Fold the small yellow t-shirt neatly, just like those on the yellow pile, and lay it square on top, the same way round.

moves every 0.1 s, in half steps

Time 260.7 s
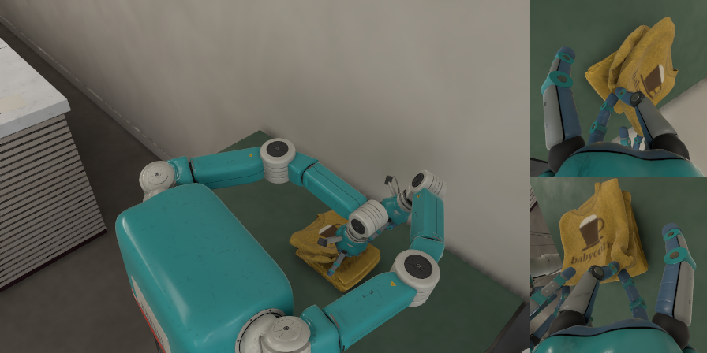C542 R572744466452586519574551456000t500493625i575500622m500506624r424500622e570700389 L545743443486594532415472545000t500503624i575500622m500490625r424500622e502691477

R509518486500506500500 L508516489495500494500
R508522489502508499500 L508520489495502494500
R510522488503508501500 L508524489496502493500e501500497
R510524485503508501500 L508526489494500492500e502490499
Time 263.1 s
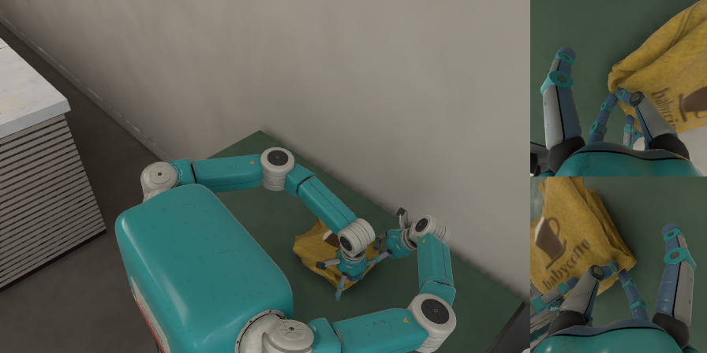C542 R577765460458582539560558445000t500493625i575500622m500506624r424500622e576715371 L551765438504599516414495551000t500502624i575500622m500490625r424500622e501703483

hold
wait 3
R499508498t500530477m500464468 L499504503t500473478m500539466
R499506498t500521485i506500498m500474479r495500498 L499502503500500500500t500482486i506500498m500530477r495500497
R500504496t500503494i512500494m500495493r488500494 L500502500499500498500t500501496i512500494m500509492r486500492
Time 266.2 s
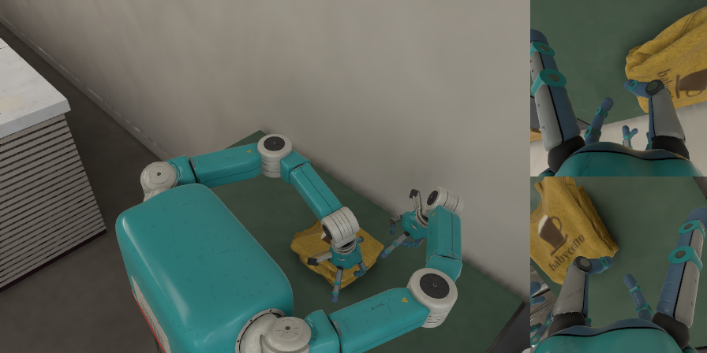C542 R588749459470591528567541438026t500480623i595500610m500520623r406500611e575701377 L548749431522597511415514551027t500520623i597500608m500480623r404500608e500694487

hold
L499498498500500500500
hold
Lt500510500m500492500r504500504
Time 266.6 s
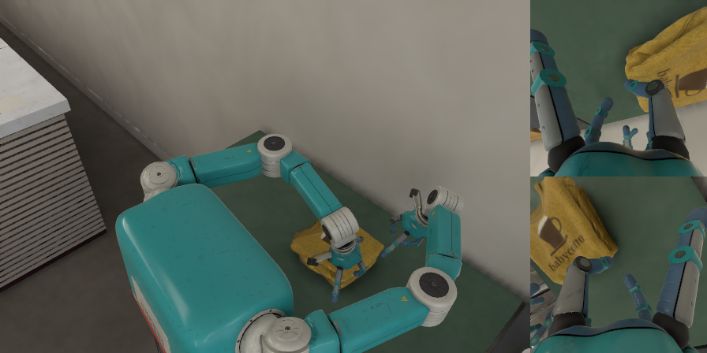C542 R589749459470591528567541438026t500480623i595500610m500520623r406500611e575701378 L548749431522597511415514551027t500520623i597500608m500480623r404500608e500694487

Lt500517501i491500507m500489501r513500510
Lt500523503i489500509m500485503
Lt500524501i489500508m500485502r511500507
Lt500522499i491500506m500485502r508500504
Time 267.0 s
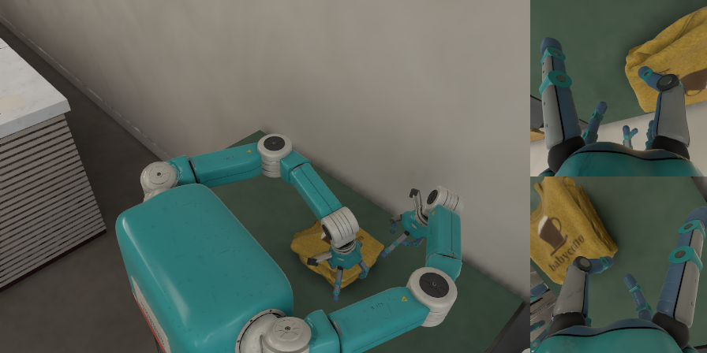C542 R589749459470591528567541438026t500480623i595500610m500520623r406500611e575701378 L548749431522597511415514551065t500544626i587500616m500466626r416500618e500694487

Lt500516497i495500503m500486500r507500503
Li495500502m500487499r507500503
Li496500502m500489499r507500503
Li495500502m500489498r506500502
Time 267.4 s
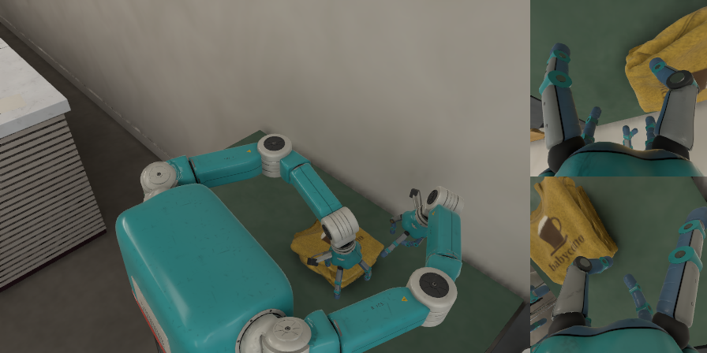C542 R589749459470591528567541438026t500480623i595500610m500520623r406500611e575701378 L548749431522597511415514551096t500559623i580500620m500450625r424500621e500694487

Li495500502m500490498r505500501
Li495500502r504500501
Li495500501r505500501
Li495500501r505500501
Rt500489500i501500499m500507500r498500498 Li495500501r505500500
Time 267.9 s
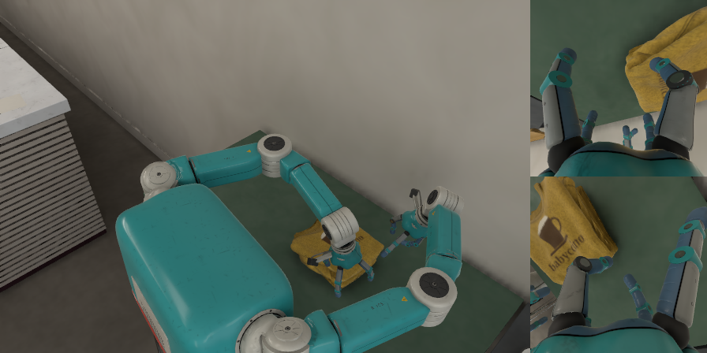C542 R589749459470591528567541438026t500480623i595500610m500520623r406500611e575701378 L548749431522597511415514551105t500560623i573500622m500441624r431500623e500694487

Rt500483501i492500506m500510501r507500505 Li495500501r504500500
Rt500477503m500515503r506500505 Li495500501r504500500
Rt500476501m500515503 Li495500501r505500500
Rt500477499m500515502r501500500 Li495500500
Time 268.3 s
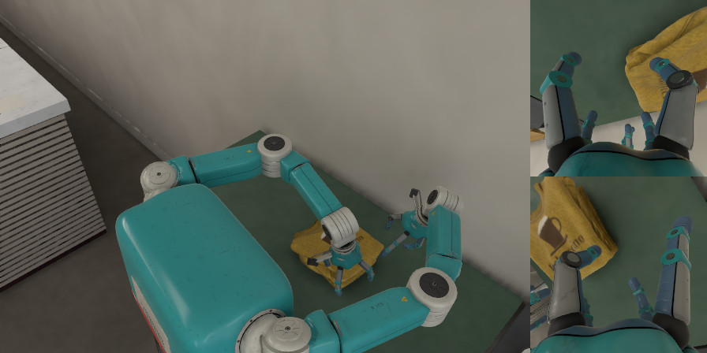C542 R589749459470591528567541438064t500456626i585500618m500534626r413500616e575701378 L548749431522597511415514551106t500560623i567500623m500441623r438500623e500694487

Rt500484497i503500498m500513500r501500501 Li495500500
Rm500511499r503500502 Li495500500
Rm500511498r505500503 Li496500500
Rt500499500i501500499m500511498r503500502
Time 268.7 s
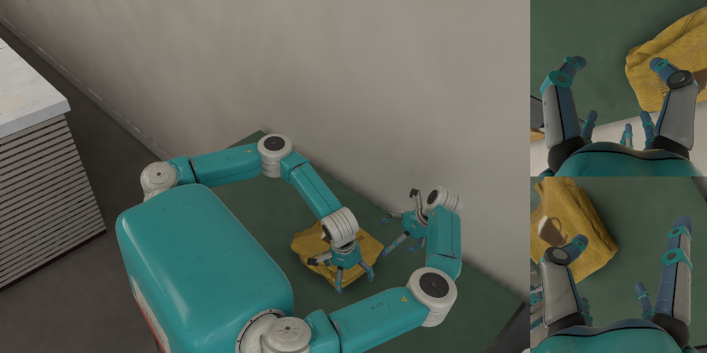C542 R589749459470591528567541438094t500441623i586500617m500548626r416500618e575701378 L548749431522597511415514551106t500560623i561500623m500441623r440500623e500694487

Rm500511498r502500501
Rm500508498r502500501
Ri503500498
Rr502500501
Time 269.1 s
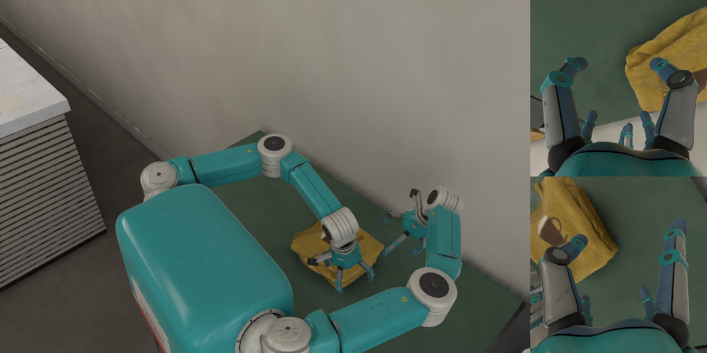C542 R589749459470591528567541438104t500440623i583500619m500558624r419500620e575701378 L548749431522597511415514551106t500560623i560500623m500441623r440500623e500694487

Rr502500501 L497496499
R499496503501498497500i501500499r502500501 L495496498500498500500
R499494507500498496500r502500501 L490496498498496501500
R499492512501496493500i501500500r502500500 L485494497496496502500
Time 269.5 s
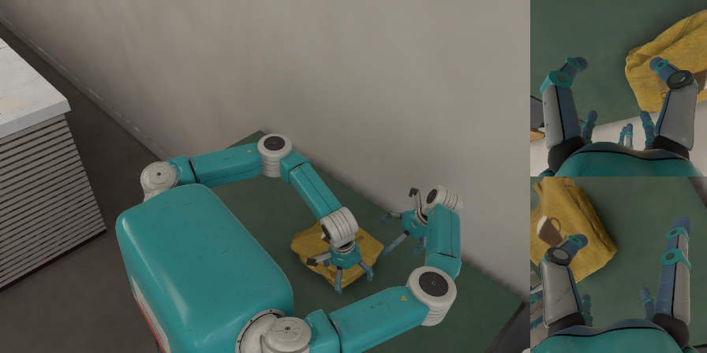C542 R589749460471592528568540439105t500440623i584500618m500559623r421500621e575700379 L547749431522597511414514550106t500560623i560500623m500441623r440500623e500694487

R499492516503494492500i503500498r502500500 L480494497497496504500
R499492519502492490500i503500498r502500500 L478494498497494504500
R498492522502490487500i499500501r505500501 L476494497497492504500
R496490527503490485500r506500502 L471496497496492505500e497498508
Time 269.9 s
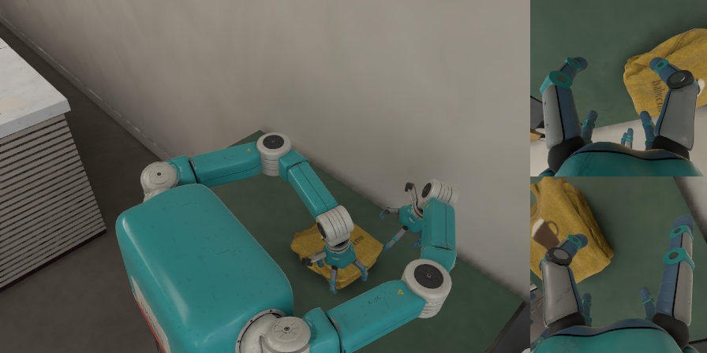C542 R589748464476593528574536443105t500440623i586500617m500559623r425500621e573699382 L543748430519598509412513545106t500560623i560500623m500441623r440500623e500694489

R498492530503490485500i498500501r506500502 L469496496496492505500e494496514
R499492532503488485500t500501500r506500501 L468494499496490505500
R495492534504486482500i499500500 L464496501494488505500
R492496536504486482500i497500501r504500500 L462498502493488508500
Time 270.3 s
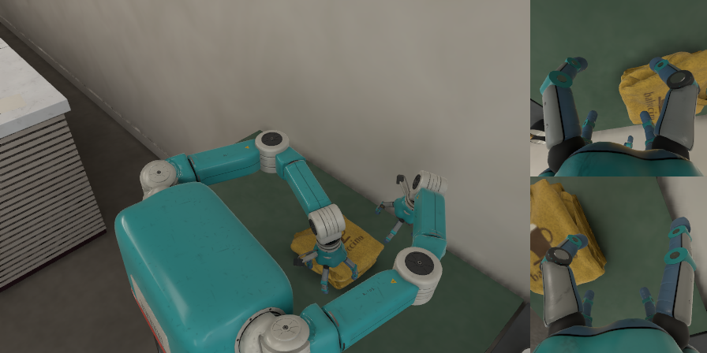C542 R589747471485595528583527452105t500441623i583500618m500559623r432500623e570697389 L536748430514599507408511538106t500560623i560500623m500441623r440500623e498694492

R492496536505486479500i496500502r505500500 L463496503495488507500
R490496537505486479500i494500502r505500500 L463498506495488507500
R488496538503484480500i494500502r505500500 L460498510495488507500
R487498541502484478500i495500502r504500500 L459500513497488506500
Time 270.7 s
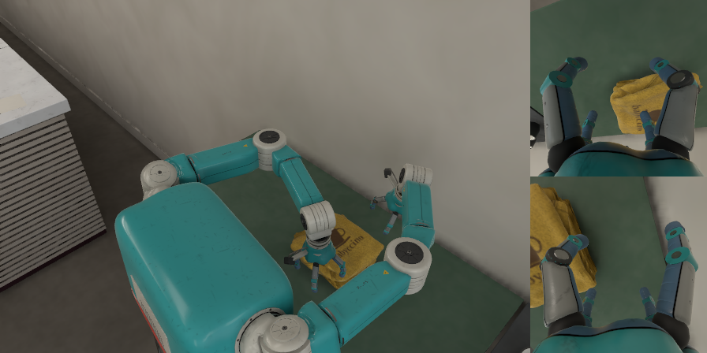C542 R587747480496595530591516462104t500441623i577500621m500559623r438500623e566696395 L527748431509600503405507529106t500560623i560500623m500441623r440500623e497696497

R486502541501486477500t500499500i494500502 L460504514497488506500
R483506541500486479500i494500502 L459508513497488506500
R483510541500486479500i495500501 L460512514497488504500
R482512539500486479500i495500501 L463516515498490505500
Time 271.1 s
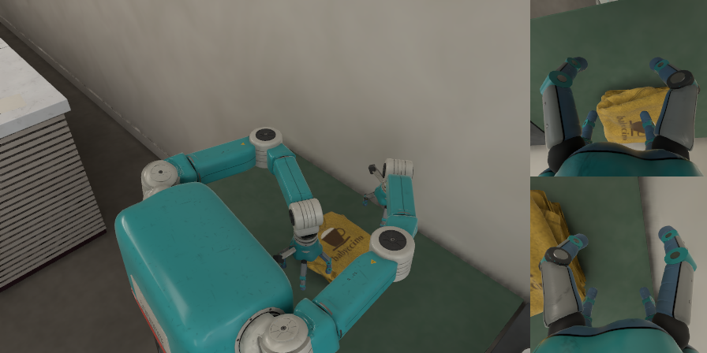C542 R584749489508595531596501473105t500441623i571500623m500559623r440500623e560696403 L518750434505600502402504520106t500560623i560500623m500441623r440500623e494699502

R482512534501486481500i496500500 L466518513498490505500
R482514530501488484500i496500500 L470520511498490505500
R484516525501488484500i495500500 L474520511497490504500
R483518520501490484500i495500500 L477520512499492503500
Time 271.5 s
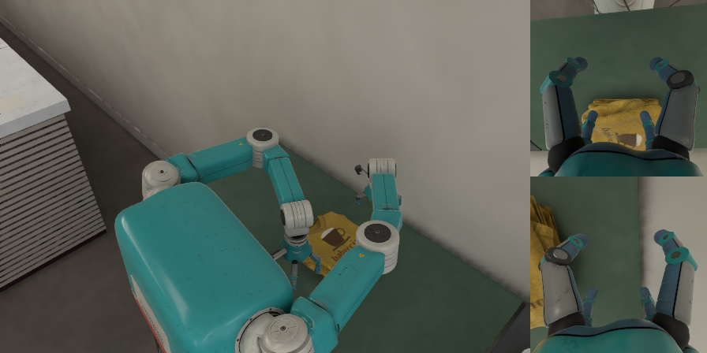C542 R581753496517593533598488483105t500441623i565500623m500559623r440500623e554697408 L512755437501600500401501512106t500560623i560500623m500441623r440500623e491702506

R486518516501492488500i495500500 L483520511501494502500
R489522513500494491500 L489522508500494500500
R491524509500494491500i498500500 L489524506500496500500
R491520505 L491520505500496500500
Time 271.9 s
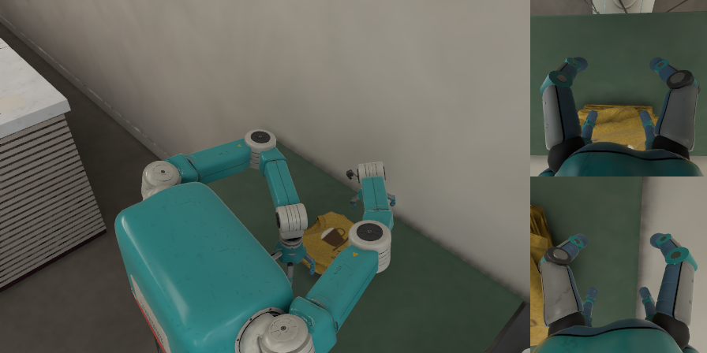C542 R579758499523591534597480488105t500441623i560500623m500559623r440500623e551700411 L509760440500600500400500508106t500560623i560500623m500441623r440500623e489706509

R495514503500498496500 L494514501
R496508502501498497500 L496508500
hold
hold
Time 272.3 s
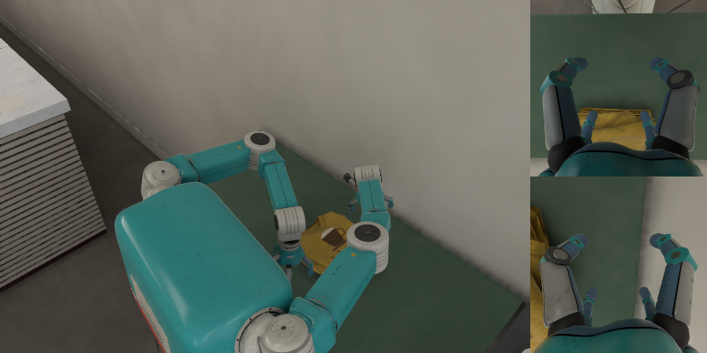C542 R578760500524591534597478489105t500441623i560500623m500559623r440500623e551702411 L508763440500600500400500507106t500560623i560500623m500441623r440500623e489707509

hold
Rt500496501r498500501
Rt500492499r491500499
Rt500491498
Rt500491498r491500498
